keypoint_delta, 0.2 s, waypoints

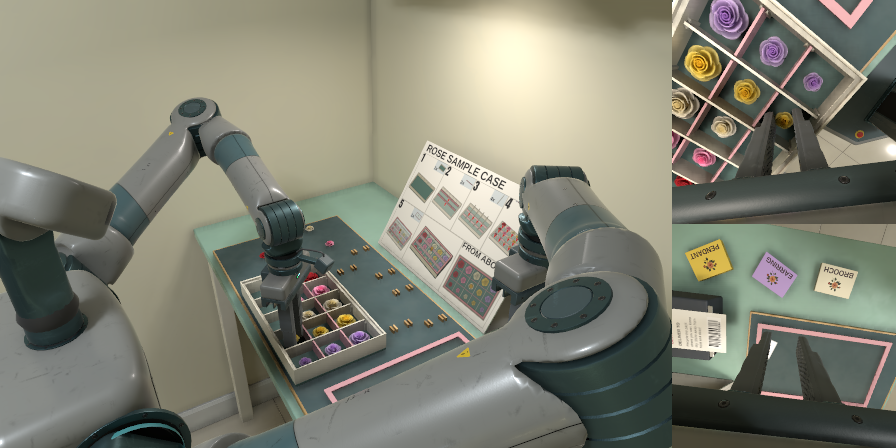R 264 554 583, 0 100 0, -89 0 -46, 34. L -118 684 771, 0 100 0, -31 0 -95, 23. Base. Camera 727, -2 49 87, 100 5 0

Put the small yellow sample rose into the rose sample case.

R500500499500500501501500500 L500511500502499506497500492 B500500500
